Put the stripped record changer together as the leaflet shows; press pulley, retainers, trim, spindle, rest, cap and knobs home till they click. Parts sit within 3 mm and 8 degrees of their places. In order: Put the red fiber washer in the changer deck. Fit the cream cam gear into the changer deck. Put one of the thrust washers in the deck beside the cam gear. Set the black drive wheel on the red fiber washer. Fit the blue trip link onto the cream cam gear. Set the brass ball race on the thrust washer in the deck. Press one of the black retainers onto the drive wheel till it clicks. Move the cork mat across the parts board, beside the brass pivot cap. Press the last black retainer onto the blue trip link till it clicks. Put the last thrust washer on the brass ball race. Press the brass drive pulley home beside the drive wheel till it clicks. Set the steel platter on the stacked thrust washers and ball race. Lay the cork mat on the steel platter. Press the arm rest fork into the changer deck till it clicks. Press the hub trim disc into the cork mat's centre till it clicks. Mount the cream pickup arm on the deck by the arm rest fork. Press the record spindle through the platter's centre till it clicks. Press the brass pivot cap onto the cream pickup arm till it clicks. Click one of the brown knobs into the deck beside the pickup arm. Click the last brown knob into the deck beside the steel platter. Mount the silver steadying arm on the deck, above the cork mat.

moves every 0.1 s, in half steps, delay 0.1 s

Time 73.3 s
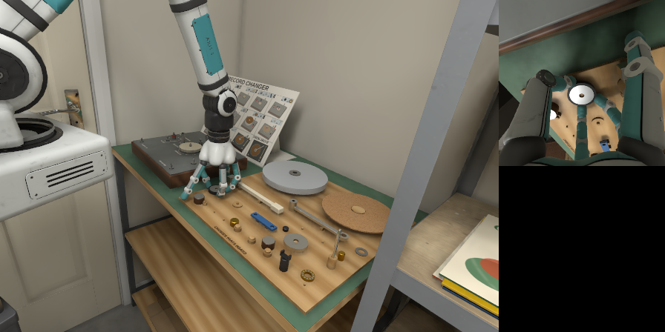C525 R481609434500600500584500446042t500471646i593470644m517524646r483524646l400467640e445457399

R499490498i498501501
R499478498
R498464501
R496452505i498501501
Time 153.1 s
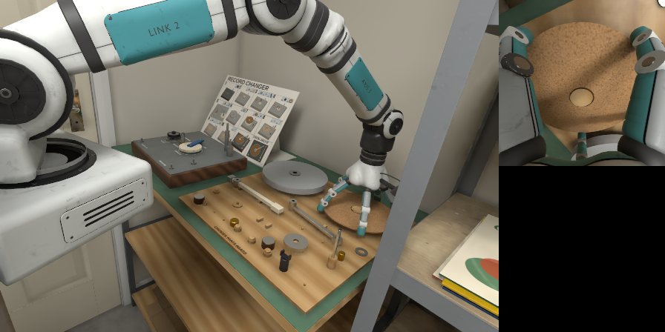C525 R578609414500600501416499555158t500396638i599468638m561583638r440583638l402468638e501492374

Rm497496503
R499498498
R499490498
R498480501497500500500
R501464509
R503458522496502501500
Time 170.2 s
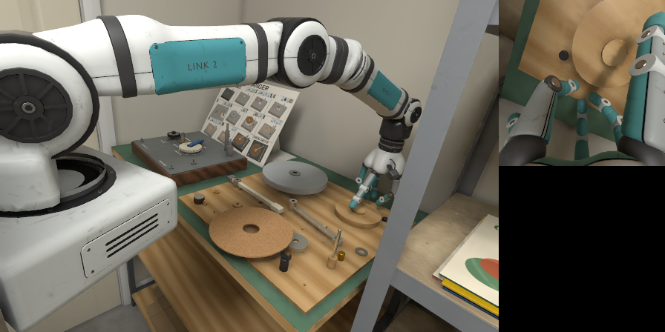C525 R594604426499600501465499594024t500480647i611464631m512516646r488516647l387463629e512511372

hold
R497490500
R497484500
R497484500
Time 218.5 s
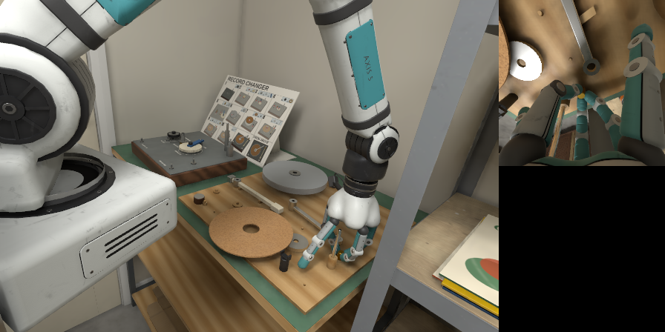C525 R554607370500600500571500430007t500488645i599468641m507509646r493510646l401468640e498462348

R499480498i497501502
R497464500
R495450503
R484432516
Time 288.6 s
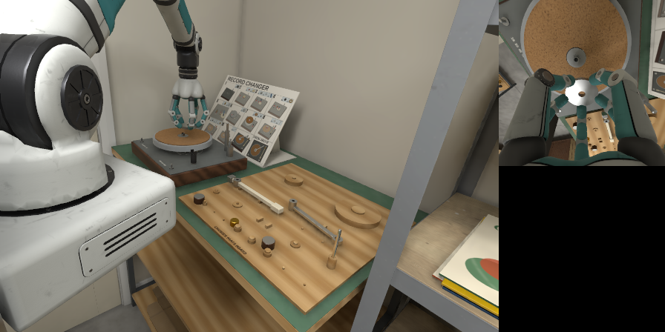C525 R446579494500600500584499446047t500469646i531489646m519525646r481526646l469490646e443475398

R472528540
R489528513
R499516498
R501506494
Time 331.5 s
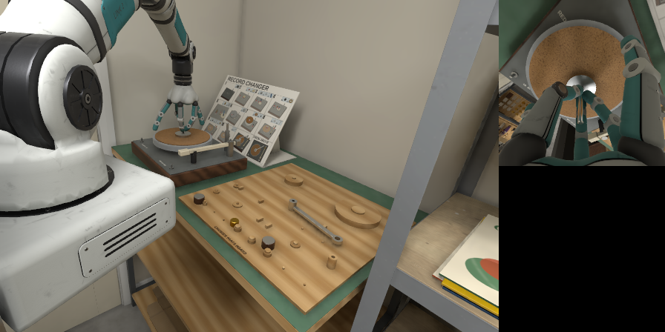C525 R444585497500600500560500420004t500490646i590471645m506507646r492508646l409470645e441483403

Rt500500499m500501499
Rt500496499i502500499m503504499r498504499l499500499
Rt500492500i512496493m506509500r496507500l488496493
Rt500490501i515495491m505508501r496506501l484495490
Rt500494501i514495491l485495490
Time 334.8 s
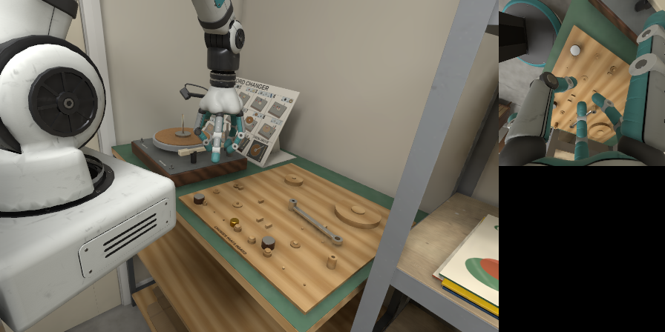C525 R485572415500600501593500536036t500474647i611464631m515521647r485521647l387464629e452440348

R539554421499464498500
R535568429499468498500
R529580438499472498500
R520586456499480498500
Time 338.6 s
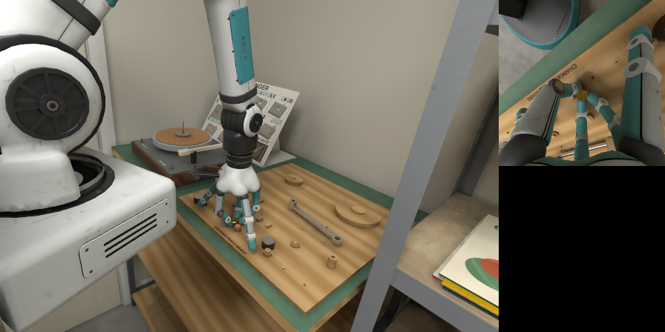C525 R495608395500600500577500564016t500485646i600468640m509514647r490513646l399467639e471451364

R499480498i496501502l507502504
R500464500
R500448503500502500500i496501502
R498428518500510500500i495502502l504501502
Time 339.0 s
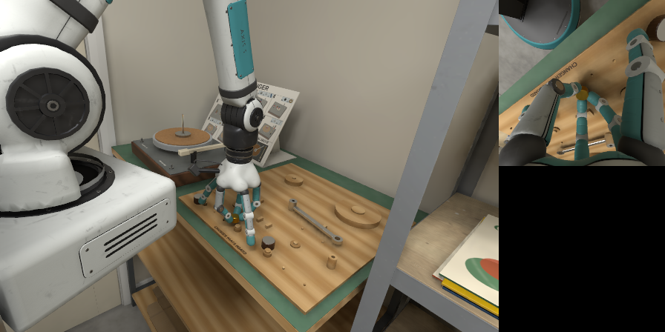C525 R495603395500600500577500564016t500485646i596469642m510513647r491513646l406470643e467447359

R497414534500518500500
R495416552500526500500t500524484i495502502m487480484r512483487l503501501
R493428566498532501500t500526481m485478482r513481485l502501501
R493444573498536501500t500529479m484476480r515479483
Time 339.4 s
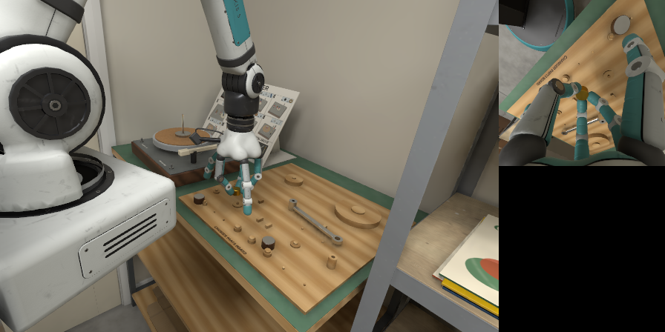C525 R494584406500600500587500549016t500485646i590471644m510513647r491513646l410471645e458442353

R494458575500536500500t500530477m483475479r516478482
R494468575501536502500l501500500
R494474575501536502500
R493478573500536500500
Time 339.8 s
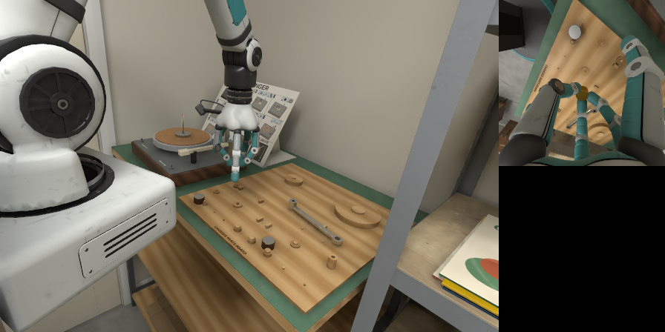C525 R493577423500600500597500523015t500486646i589471645m510513647r491513646l411471645e457444358

R493482573502536499500
R493486573503538500500
R495488572503538500500
R495490572500536500500
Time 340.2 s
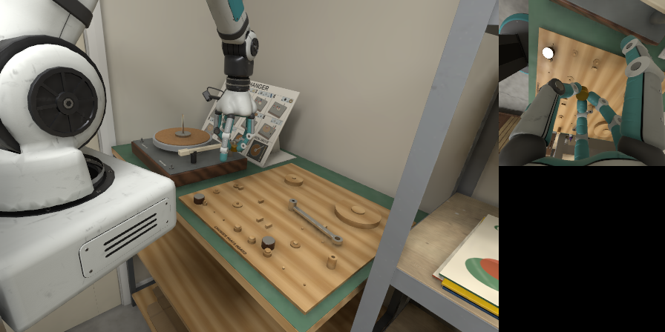C525 R491574437500600500600500499015t500486646i589471645m509513647r491513646l411471645e458448366

R493492573500536500500
R494494575503536500500
R496496574503536500500
R495498572500536500500
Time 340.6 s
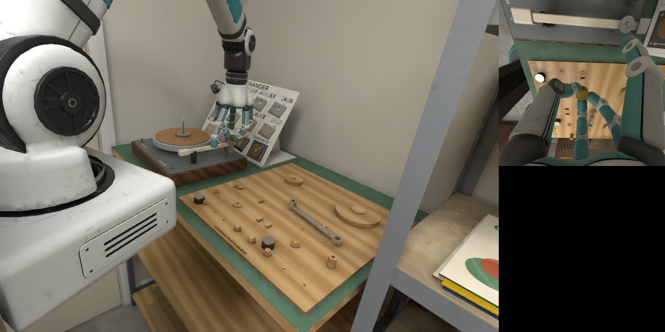C525 R490573454500600500596500472015t500486646i589471645m509513647r491513646l411471645e459455376

R493498573500536500500
R493502573502536499500
R494506571503536500500
R496516567503534500500
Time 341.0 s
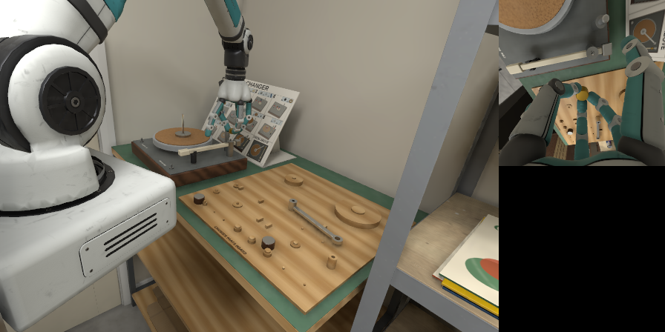C525 R488574472500600499583500445015t500486646i589471645m509513647r491513646l411471645e459464386

R497524558502530499500
R497530534502518499500
R498528511
R500518497t500527480m484475480r515480483
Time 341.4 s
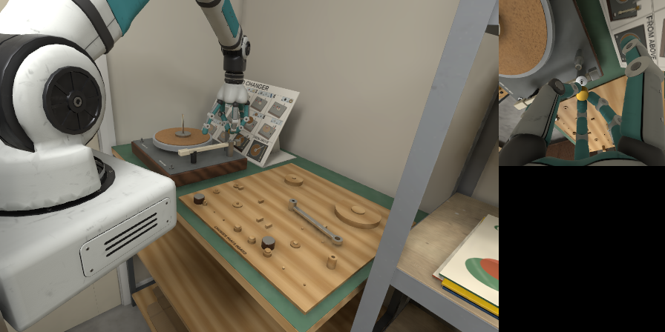C525 R487579481500600500574499433015t500486646i589471645m509513647r491513646l411471645e460472393

Rt500522486i498500501m487479485r512484488l501501501
R500502497i499500501m488480486r511485489
R500500497
hold
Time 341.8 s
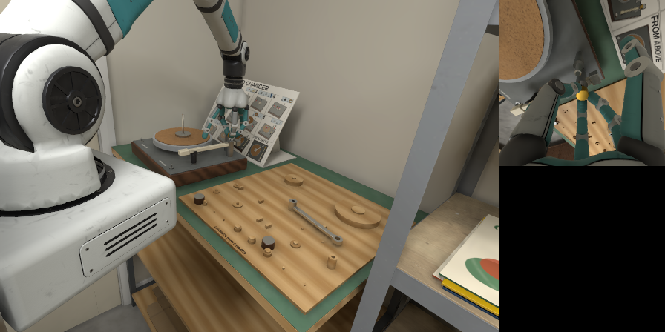C525 R487581481500600500574500433016t500485647i588471645m510513647r491513646l412472646e460472393

Rl499499499
hold
R500500497
R500504497
R500506497
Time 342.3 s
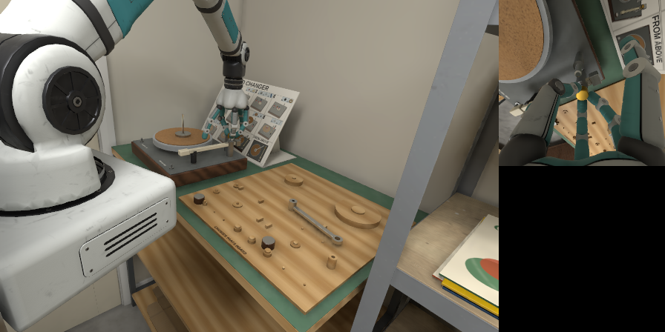C525 R487582481500600500575500433016t500485647i588471646m510513647r491513646l411471645e460473393

R500508497
R500508497
R500508497
hold
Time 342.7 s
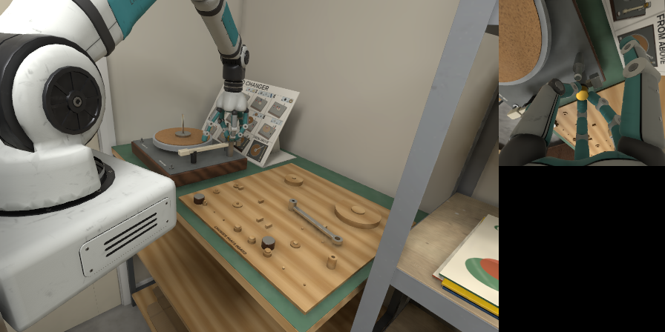C525 R487584481500600500575500433016t500485647i588471646m510513647r491513646l411471645e460474394

hold
hold
R500504497
R500510497
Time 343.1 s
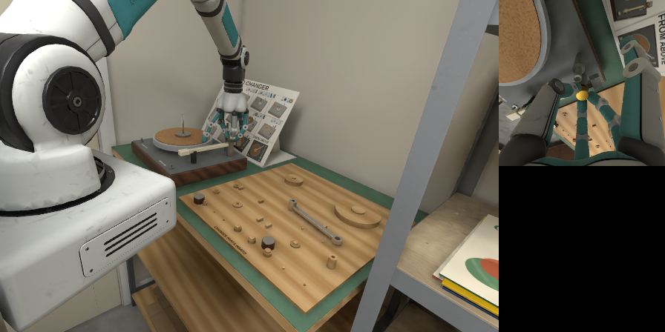C525 R487584481500600500575500433016t500485647i588471646m510513647r491513646l411471645e460474394

R500514497t501523485i501500500m486479484r511484488
R500518497t501526482m485477482r513481486
Rt501529479m483475479r514480483
R500514497t501530478r515479483
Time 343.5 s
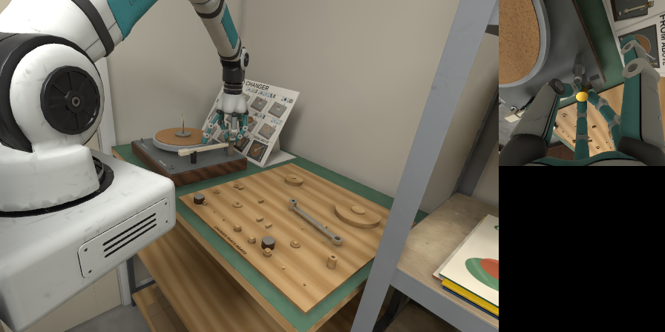C525 R487586481500600500575500433014t500486646i589471645m509512646r490512645l411471645e461475395

Rt501529478i500500499r516480483
Rt501529479
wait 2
R500504497t500516491m491487491r509489493
R500500497t500500499m500499500r500499500
R500498497t500499500m501500500r499500500
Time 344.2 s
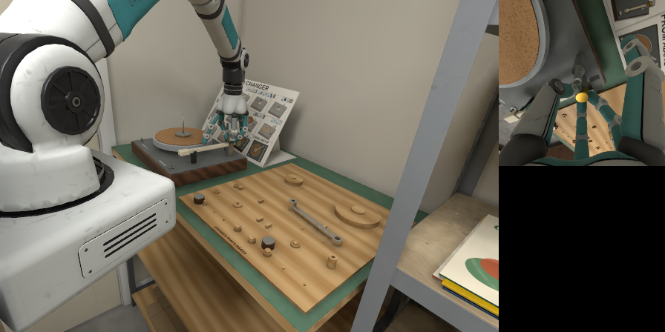C525 R487586481500600500575500433016t500485646i589471645m510513646r490513646l411471645e461475395

hold
Rt500500499i499500501m500500499r500500499
Rt500500499m500500499r500501499
Rt500495499i501500500m503504499r498504499l498500499
Rt500492500i512496493m504506500r496507500l489496494
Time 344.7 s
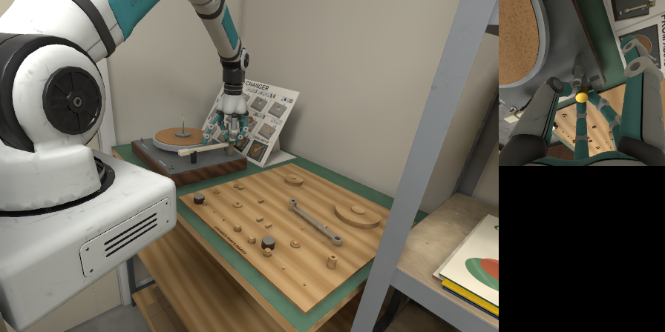C525 R487586481500600500575500433020t500483646i589471645m511514646r488515645l411471645e461474395

Ri513496492r496506501l484495491
Rt500497501i513496492m502503501r498503502
R500490497t500496500i511496492m502504500r498504501l488496491
R501480494t500494500i509497493m503505500r497505500l491497493
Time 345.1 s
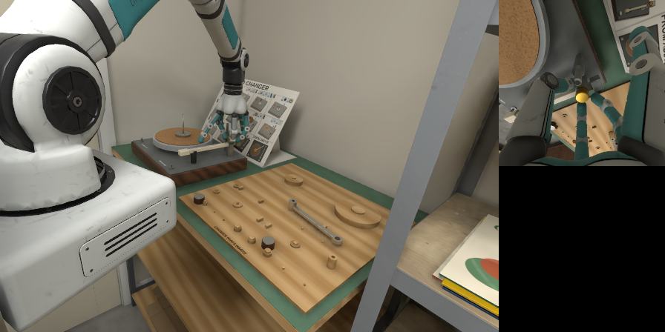C525 R487586481500600500575500433034t500476646i602467637m515519646r485521646l396466637e460474394

R501470492t500495500i508498494r498503500l493498494
R504466482500496500500i505498496
R513464456500488500500i503499497
R518468426500478500500l499500499
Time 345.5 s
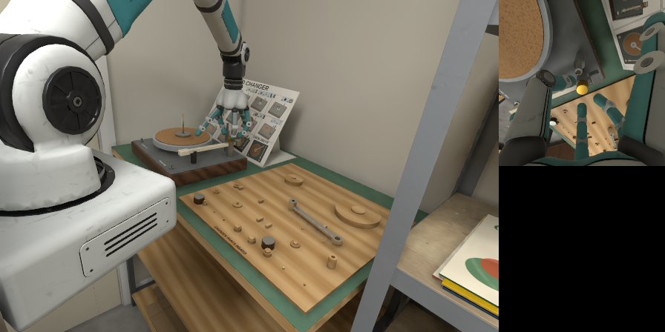C525 R487580478500600500576500435043t500470646i611464630m517524646r483524646l388464630e460468390

R523476405500472500500i501500499
R527486393498470501500
R529494392498468501500
R529498392500468500500
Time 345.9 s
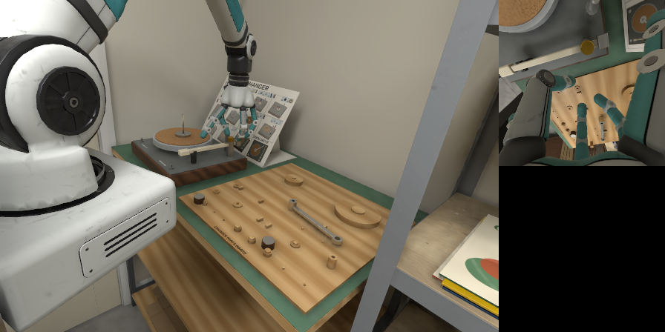C525 R493576458500600500588500452044t500470646i613463629m517524646r483524646l388464629e461456377

R529500392500468500500
R527500390498468501500
R527502390497470500500
R527504393499470498500
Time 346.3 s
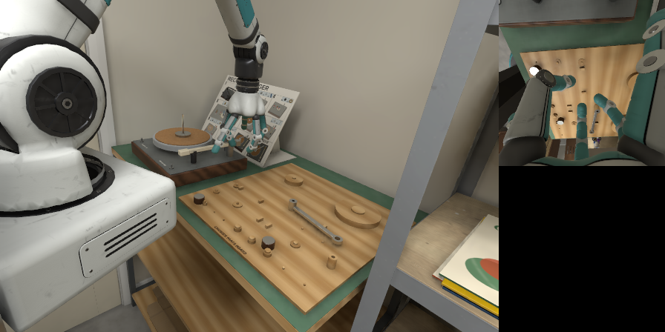C525 R500576432500600501597500477044t500470646i613464629m517524646r483524646l387464629e461448364

R527508393500468500500
R529510392498468501500
R529514392497468500500
R527516393499468498500
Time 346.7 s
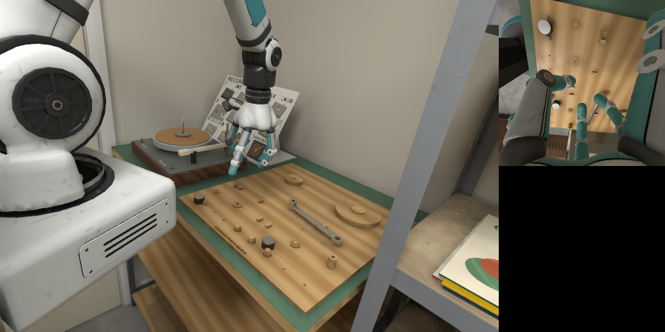C525 R505578413500600501600500498044t500470646i613464629m517524646r483524646l387464629e462443353

R525522394499470498500
R526528395500470500500
R525540401498470501500
R523550408497474500500
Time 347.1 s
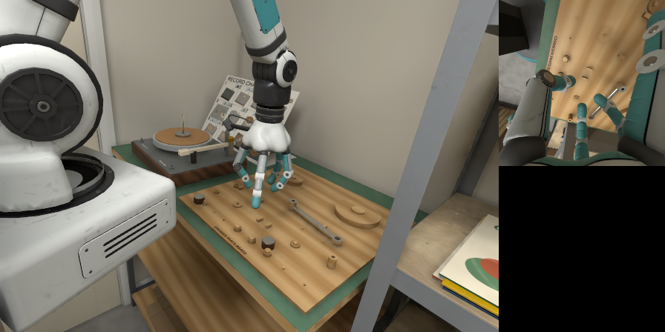C525 R511584390500600501598500521044t500470646i613464629m517524646r483524646l387464629e465442346

R518564428499480498500
R512572452499486498500
R506560474499492498500
R501540492
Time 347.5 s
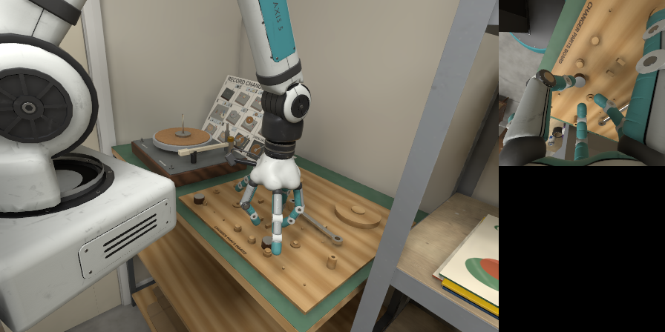C525 R515598377500600500594500534044t500470646i612464629m517524646r483524646l387464629e475447349

R499520498
R499508498
hold
hold
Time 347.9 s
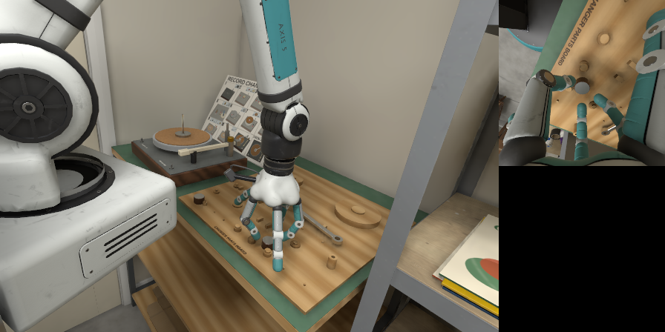C525 R515602377500600500594500534044t500470646i612464629m517524646r483524646l387464629e477448350

hold
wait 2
R498500501
hold
hold
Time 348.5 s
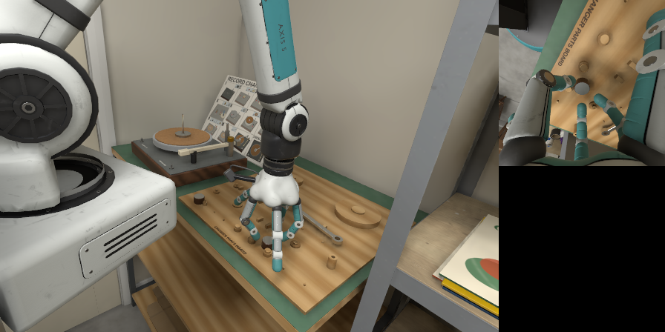C525 R515602377500600500594500534044t500470646i612464629m517524646r483524646l387464629e477449351

hold
R499504498
R499512498
R499518498
R499520498
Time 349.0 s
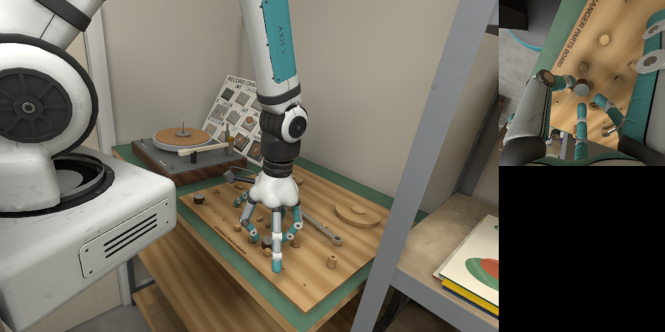C525 R515605377500600500594500534044t500470646i612464629m517524646r483524646l387464629e479450352

R500516497
R500508497
R499502498
hold
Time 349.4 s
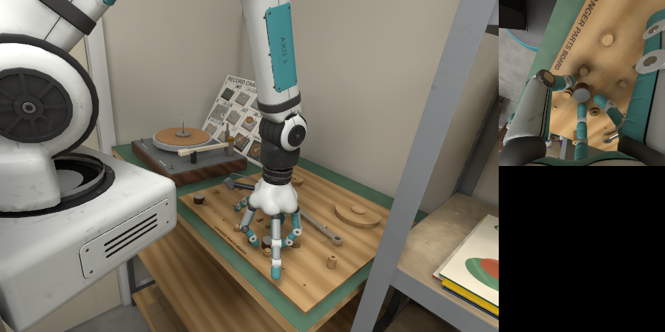C525 R515607377500600500594500534044t500470646i612464629m517524646r483524646l387464629e481451353

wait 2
Rt500503500m498498500r502497500
Rt500506500m496495500r504495500
Rt500509500m495492500r506492500
Rt500511500m494491500r506491500
Rt500511500m493490500r507491500
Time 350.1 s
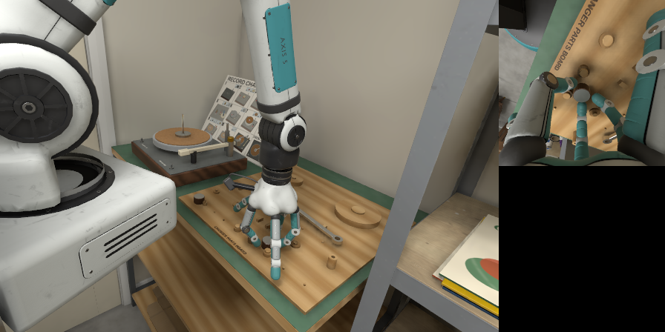C525 R515607377500600500594500534030t500477646i612464629m514519647r487519647l387464629e481451353

Rt500507496i499500501m496495497r504494496l501500501
Rt500518487i496501504m490486489r511486488l506502505
Rt500528478i494502505m485479481r516478481
Ri494502505r515479483l506502505
